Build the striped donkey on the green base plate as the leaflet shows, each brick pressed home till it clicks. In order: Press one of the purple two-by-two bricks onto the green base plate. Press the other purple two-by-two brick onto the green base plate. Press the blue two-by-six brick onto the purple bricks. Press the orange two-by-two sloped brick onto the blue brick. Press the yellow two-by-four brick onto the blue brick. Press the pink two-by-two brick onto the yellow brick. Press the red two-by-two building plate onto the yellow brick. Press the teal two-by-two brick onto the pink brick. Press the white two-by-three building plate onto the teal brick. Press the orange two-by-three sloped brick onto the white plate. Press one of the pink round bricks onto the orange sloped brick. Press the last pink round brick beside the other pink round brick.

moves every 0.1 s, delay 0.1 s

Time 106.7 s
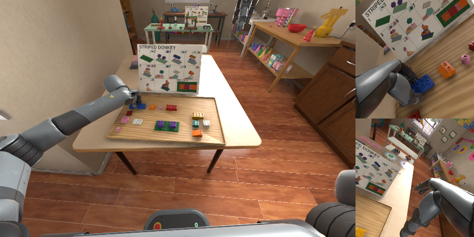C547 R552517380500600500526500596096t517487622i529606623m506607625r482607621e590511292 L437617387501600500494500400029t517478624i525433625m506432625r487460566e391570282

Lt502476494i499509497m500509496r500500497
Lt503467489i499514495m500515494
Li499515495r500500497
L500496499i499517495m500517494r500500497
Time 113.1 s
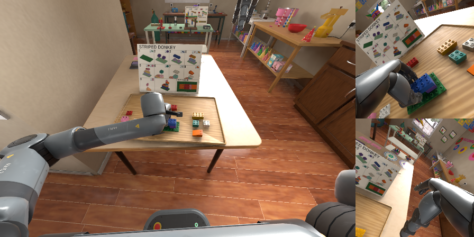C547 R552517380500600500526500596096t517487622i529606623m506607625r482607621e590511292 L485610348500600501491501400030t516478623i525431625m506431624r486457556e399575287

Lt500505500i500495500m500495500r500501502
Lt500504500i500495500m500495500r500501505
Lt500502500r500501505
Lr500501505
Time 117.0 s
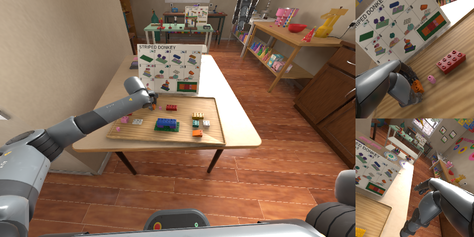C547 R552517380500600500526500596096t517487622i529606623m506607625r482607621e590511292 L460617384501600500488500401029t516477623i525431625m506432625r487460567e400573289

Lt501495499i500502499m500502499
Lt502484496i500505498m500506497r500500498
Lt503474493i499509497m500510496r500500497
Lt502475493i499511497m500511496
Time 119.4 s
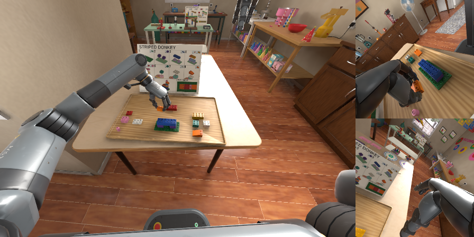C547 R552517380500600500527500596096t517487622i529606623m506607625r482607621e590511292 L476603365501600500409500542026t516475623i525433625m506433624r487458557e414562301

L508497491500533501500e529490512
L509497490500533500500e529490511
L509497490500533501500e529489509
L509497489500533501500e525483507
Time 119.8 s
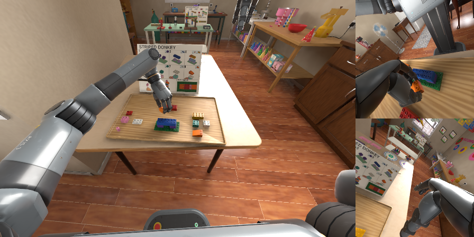C547 R552517380500600500527500596096t517487622i529606623m506607625r482607621e590511292 L480602361501600500440501580026t516475623i525433625m506433624r487458557e427558306

L510496488500533501500e522475506
L510496488501533501500e520473505
L511496487501532500500e519476504
L514496484500529500500e516479502
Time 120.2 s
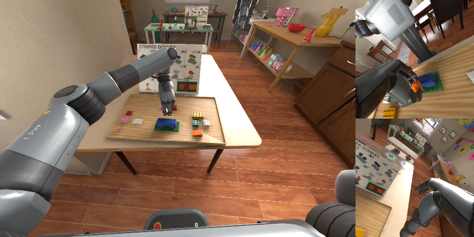C547 R552517380500600500527500596096t517487622i529606623m506607625r482607621e590511292 L484600356500600501480499598026t516475623i525433625m506433624r487458557e434550308

L515496481500524501500e511481501
L514500482500514501500e506484500
L512505486
L507509492
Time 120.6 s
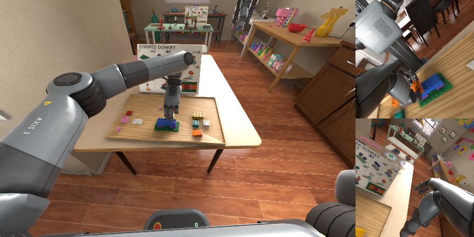C547 R552517380500600500527500596096t517487622i529606623m506607625r482607621e590511292 L490600349500600501509499600026t516475623i525433625m506433624r487458557e438542308

L503510496
L501506499
hold
L500500500
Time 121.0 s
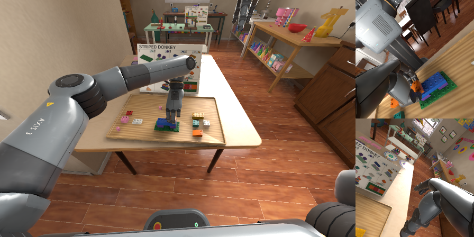C547 R552517380500600500527500596096t517487622i529606623m506607625r482607621e590511292 L491603347500600500509500600026t516475623i525433625m506433624r487458557e439543308

hold
hold
L500502500499501501500
L501503500498501503500e512497501
L501503500
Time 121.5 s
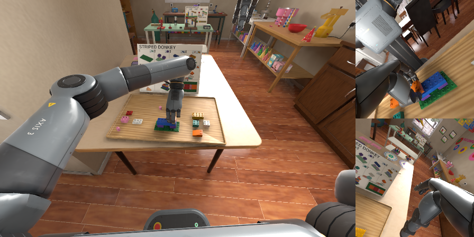C547 R552517380500600500526500596096t517487622i529606623m506607625r482607621e590511292 L491603347499600499509501600026t516475623i525433625m506433624r487458557e439543308

L501502500e506494501
L500503500
L500502500
L500502500
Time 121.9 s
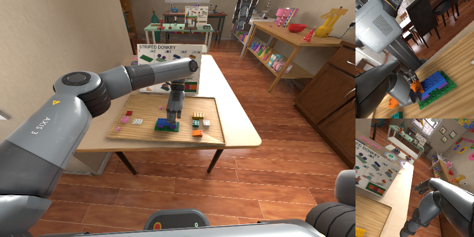C547 R552517380500600500526500596096t517487622i529606623m506607625r482607621e590511292 L492605347497600499510502600026t516475623i525433625m506433624r487458557e442542309

hold
hold
L500504500t504474491i499513496m500513495r500499500
L500507500
L500509500
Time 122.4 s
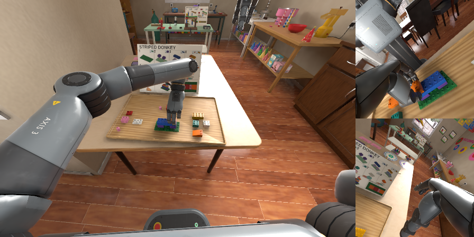C547 R552517380500600500526500596096t517487622i529606623m506607625r482607621e590511292 L492605347497600499510501600026t516475623i525433624m506433624r486457556e442542309

L500511500
L500511500499500500500
L500513500
hold
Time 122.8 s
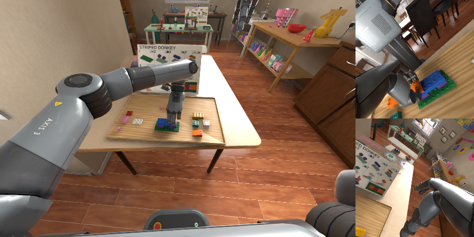C547 R552517380500600500526500596096t517487622i529606623m506607625r482607621e590511293 L492606348498600499510501600026t517475623i525433624m506433624r486457557e443543309

hold
L500507500
L500503500
L500503500
L500503500
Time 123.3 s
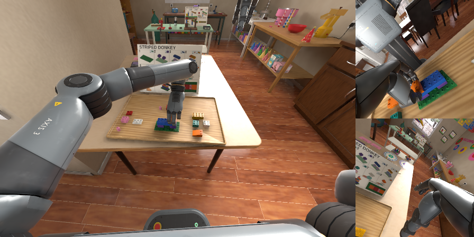C547 R552517380500600500527500596096t517487622i529606623m506607625r482607621e590511292 L492606347498600498510502600026t517475623i525433624m506433624r486457557e442543309

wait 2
Lt502479495i499510498m500510497
Lt501493499i500503499m500503499
Lt500501500i500499500m500499500
Lt500501500i500499500m500499500
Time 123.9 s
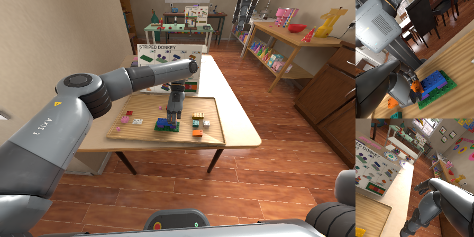C547 R552517380500600500526500596096t517487622i529606623m506607625r482607621e590511292 L492606347498600498510502600028t517476623i525432624m506432624r486457557e442543309

Lt500502500i500498500m500498500
Lt500502500i500498500m500498500
Lt500504500i500496500m500496500
hold
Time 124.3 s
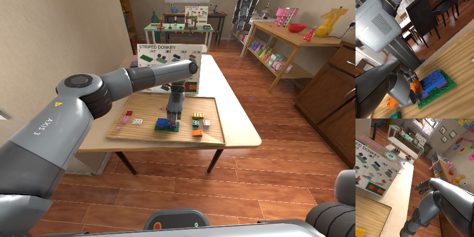C547 R552517380500600500527500596096t517487622i529606623m506607625r482607621e590511292 L492606347498600498510502600033t516479623i526429624m506429624r486457557e442543308

Lt500502500m500497500r500501504
Li500499500r500502506
Li500499500r500503507
Lr500501506
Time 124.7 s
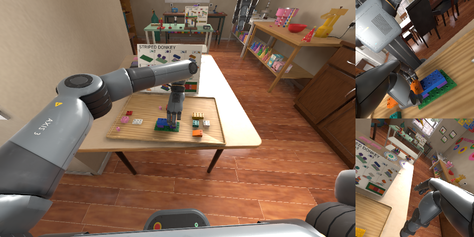C547 R552517380500600500526500596096t517487622i529606623m506607625r482607621e590511292 L492607347498600498510502600038t516481623i526427625m506427624r487459562e442543308

Lt500500501e497509500
L499499500r500500503e495514500
L500493500e496510501
L501484500e499500501
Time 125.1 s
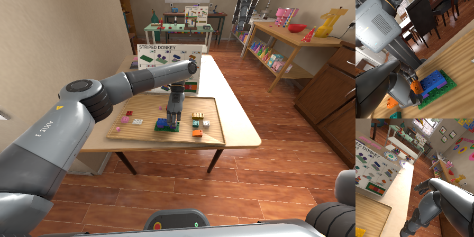C547 R552517380500600500526500596096t517487622i529606623m506607625r482607621e590511292 L492605347498600498510502600038t516481624i526426625m506427624r487460566e441547308

L503479501500491500500
L506479503500479500500
L508484505500470500500
L510490506500467499500
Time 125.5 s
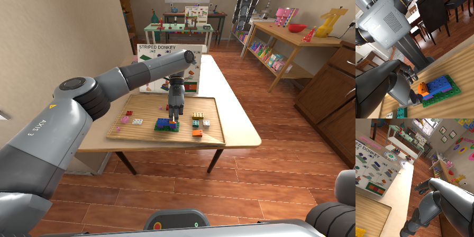C547 R552517380500600500526500596096t517487622i529606623m506607625r482607621e590511292 L493598348498600498489502599038t516481624i526426625m506427624r487460567e440545309

L511496506500466499500e483497499
L511499506500466499500e480497498
L511500506500465499500e476498496
L510501505500465499500e474498496
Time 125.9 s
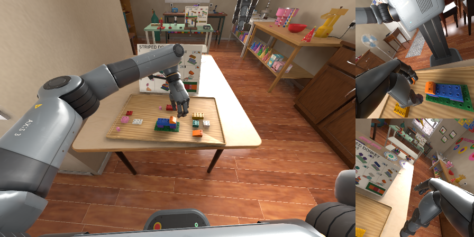C547 R552517380500600500526500596096t517487622i529606623m506607625r482607621e590511292 L499596351499600497437502577038t516481624i526426625m506427624r487460567e430543307

L510502505500465500500e473498493
L510502504501466500500e473494491
L509503504501466499500e474492491
L509502505501465499500
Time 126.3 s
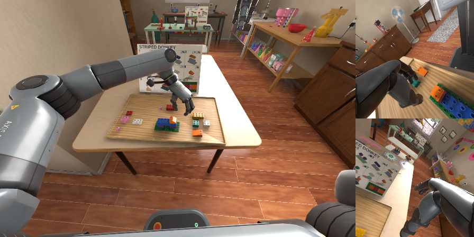C547 R552517380500600500527500596096t517487622i529606623m506607625r482607621e590511292 L503596353500600498407501536038t516481624i526426625m506427624r487460567e420540304

L509502505501465499500
L509503504501466499500
L510504504500465500500e492474492
L510504504500465500500e500469494
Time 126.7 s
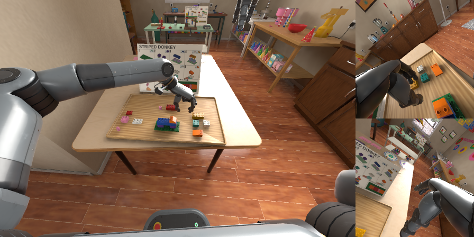C547 R552517380500600500526500596096t517487622i529606623m506607625r482607621e590511292 L507598355501600498401500484038t516481624i526426625m506426624r487460567e414533301

L510503504501466500500
L509503503501467500500
L510503504501467500500e509488500
L510504504501467500500e508505505
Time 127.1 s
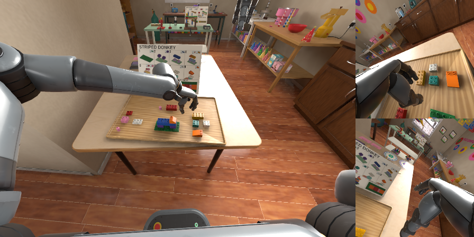C547 R552517380500600500526500596096t517487622i529606623m506607625r482607621e590511292 L511599357501600499418500443038t516481624i526426625m506426624r487460567e416524299

L511505505501466500500e513509508
L512505506501466500500e520507509
L514505506500465500500e528505510
L514505507500466501500
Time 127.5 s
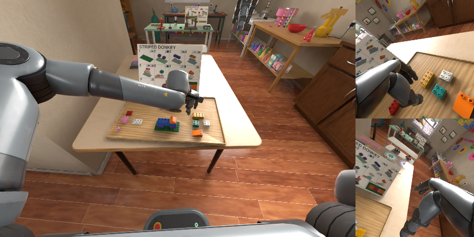C547 R552517380500600500527500596096t517487622i529606623m506607625r482607621e590511292 L517601360501600499462500408038t516481624i526426625m506426624r487460567e425526303

L517507508501472501500
L520511510501481501500
L516513508500490500500
L509513504500496500500
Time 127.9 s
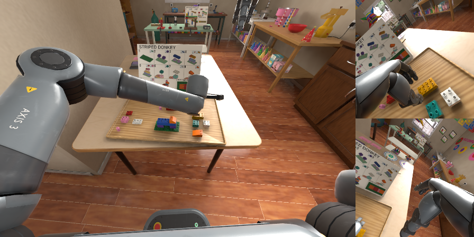C547 R552517380500600500527500596096t517487622i529606623m506607625r482607621e590511292 L524605364501600499492499400038t516481624i526426625m506426624r487460567e439530307

L504509502
L501504500
hold
hold
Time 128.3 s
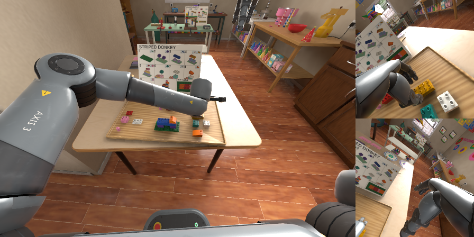C547 R552517380500600500526500596096t517487622i529606623m506607625r482607621e590511292 L525607364500600500493500400038t516481624i526426625m506426624r487460567e441532307

L502506502
L503512503
L503516502e507505501
L502515501e506505501
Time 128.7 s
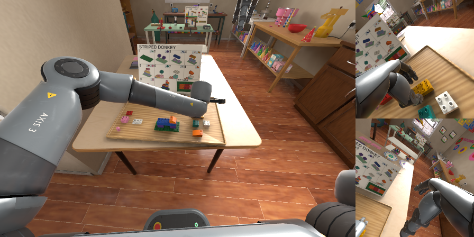C547 R552517380500600500526500596096t517487622i529606623m506607625r482607621e590511292 L526612365501600500493500400038t516481624i526426625m506426624r487460567e443534307

L500512500
L500509499
L500505500
hold
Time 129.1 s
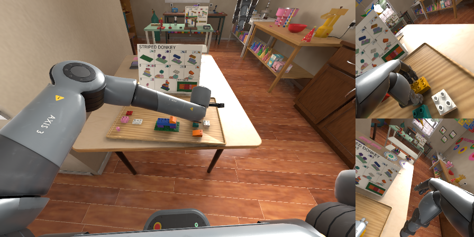C547 R552517380500600500527500596096t517487622i529606623m506607625r482607621e590511292 L526616365500600500492500400038t516481624i526426625m506426624r487460567e443536308

hold
hold
Lt501494500i500505500m500504500
hold
Lt500494500m500504500
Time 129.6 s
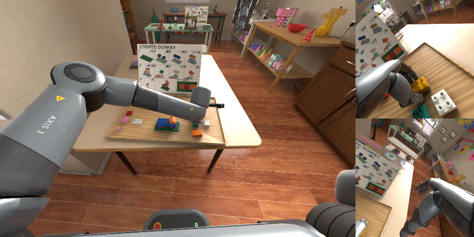C547 R552517380500600500526500596096t517487622i529606623m506607625r482607621e590511292 L526616365501600500492500400031t517477624i526430625m506429624r487460567e443536308

Lt500495500i500505500m500504500
Lt500500499i500499500m500501500
Lt501488497i500505499m500504499r500500499
Lt502476492i499511497m500510496r500500497
Lt504467488i499516495m500514494
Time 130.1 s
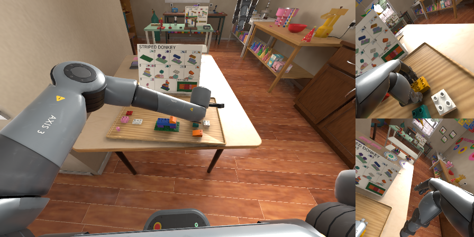C547 R552517380500600500526500596096t517487622i529606623m506607625r482607621e590511292 L526616365501600500492500400028t517475623i526431625m506431624r487460566e443536308

L499495500t504470489i499516495m500515494r500500497
L498486499t504470489i499517495r500500497
L491478496r500500497
L479472492500501501500r500500497
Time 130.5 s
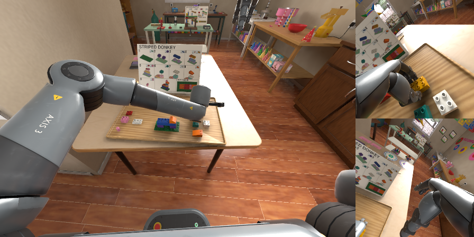C547 R552517380500600500526500596096t517487622i529606623m506607625r482607621e590511292 L525612365501600500493500400026t517473623i525431624m506431624r487460562e441533307

L466471489e465476491
L458474486r500500497e457477487
L454478484500500500500e454480483
L453479484e454484480
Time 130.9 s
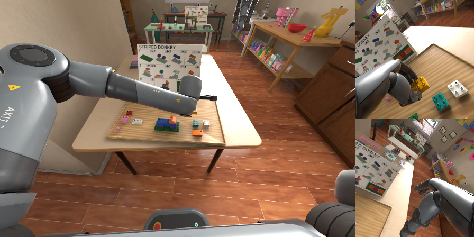C547 R552517380500600500526500596096t517487622i529606623m506607625r482607621e590511292 L510601360500600501492501400026t516473623i525431624m506431624r487460559e423524302

L453482484499501500500r500499499e455486476
L452486484e456489473
L454495484e460495473
L461506486r500499499e468501478
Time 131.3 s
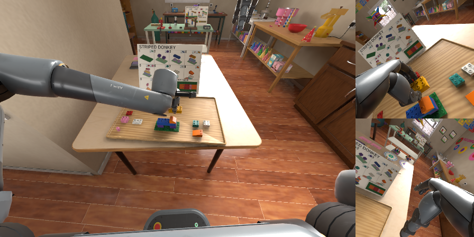C547 R552517380500600500526500596096t517487622i529606623m506607625r482607621e590511292 L490594353501600501491501400026t516473623i525431624m506431624r487459558e404520291

L472513490
L484516494
L494516496
L500513498
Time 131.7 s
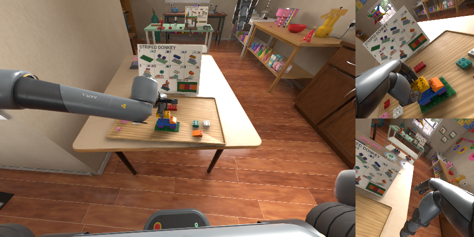C547 R552517380500600500526500596096t517487622i529606623m506607625r482607621e590511292 L480599349500600500491500400026t516473623i525431624m506431624r487458557e398523287

L503509499
hold
hold
hold
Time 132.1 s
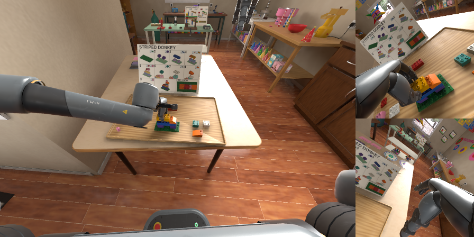C547 R552517380500600500526500596096t517487622i529606623m506607625r482607621e590511292 L480602349500600500491500400026t516473623i525431624m506431624r487458557e398524288

L499503499502500500500
L499505498503500499500
L499505498502500499500
L500504499501500499500
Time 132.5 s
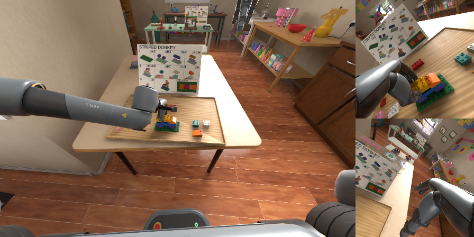C547 R552517380500600500526500596096t517487622i529606623m506607625r482607621e590511292 L480604348501600503491503400026t516473623i525431624m506431624r487458557e397526288

L501503499
L501503500
L500503500
hold
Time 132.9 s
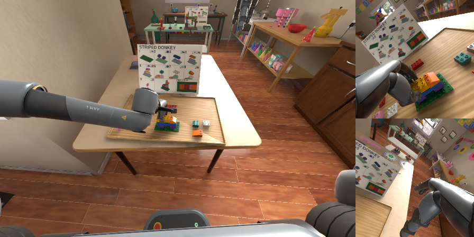C547 R552517380500600500526500596096t517487622i529606623m506607625r482607621e590511292 L480604348502600503491503400026t516473623i525431624m506431624r487458557e397526288

hold
L500506500t505468488i499518495m500516494r500499500
L500509500t505467487i498518494m500517493
L499512500
L499515500
L499518500m500516494e503505504
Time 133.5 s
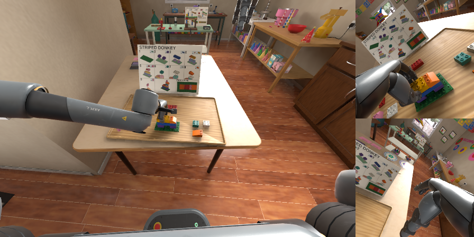C547 R552517380500600500526500596096t517487622i529606623m506607625r482607621e590512293 L480605349502600504491504401025t516473623i525432624m506432623r486457557e397528289

L499518500
L499519500
L499517500
L499510499
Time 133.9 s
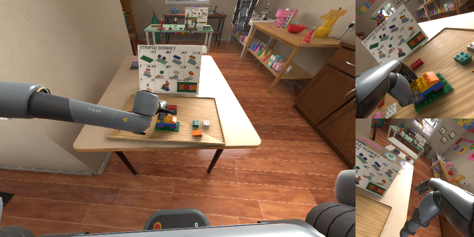C547 R552517380500600501526500596096t517487622i529606623m506607625r482607621e590512293 L480606350502600505491505401025t516474623i525432624m506432623r486457557e398527290

L499504499
L499503499
Lt504465486i499517495
hold
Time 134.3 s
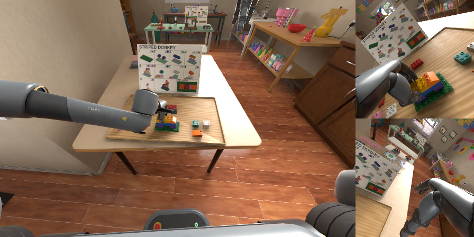C547 R552517380500600500527500596096t517487622i529606623m506607625r482607621e590511292 L480605348502600503491504400025t516474623i525432624m506432623r486457557e397527288

hold
Lt503473491i499513497m500512496
Lt501491498i500504499m500504499
Lt500501500i500499500m500499500
Lt500501500i500499500m500499500
Lt500502500i500499500m500499500
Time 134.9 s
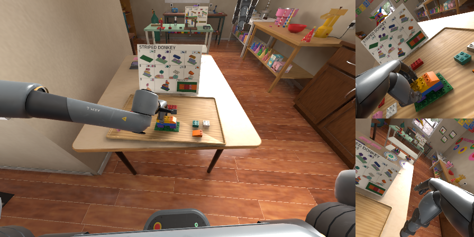C547 R552517380500600500526500596096t517487622i529606623m506607625r482607621e590511292 L480606348502600504491504400029t516475623i526430624m506430624r486457557e397527289

Lt500502500i500498500m500498500
Lt500504500i500496500m500496500
hold
Lt500504500i500498500m500498500r500501503
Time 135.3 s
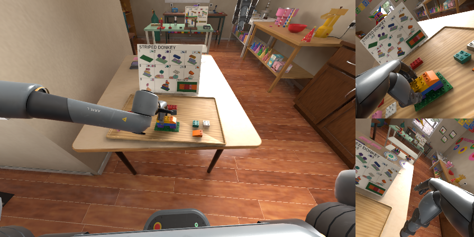C547 R552517380500600500527500596096t517487622i529606623m506607625r482607621e590511292 L480606348502600503491503400033t516477623i526428624m506428624r486457557e397527289

Lr500502506
L500499500t501501500r500503507
L500492500r500501506
L497485501r500500504
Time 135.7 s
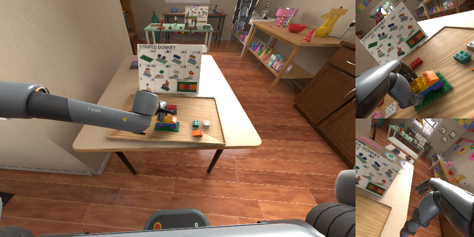C547 R552517380500600500526500596096t517487622i529606623m506607625r482607621e590511292 L480606348502600503491503400038t516481623i526426624m506426624r487459562e397527289

L484481502
L471482505r500500502
L459490507e480493473
L453498508499500501500
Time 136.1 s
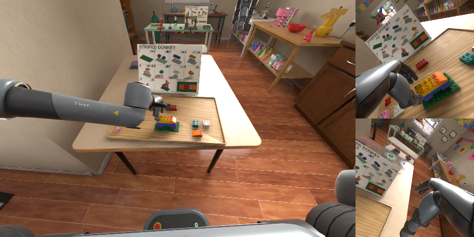C547 R552517380500600500526500596096t517487622i529606623m506607625r482607621e590511292 L471599350502600503491503400038t517481623i526426624m506426624r487460566e390523280

L452503508
L451506508499499501500
L451507508
L452507509499499500500
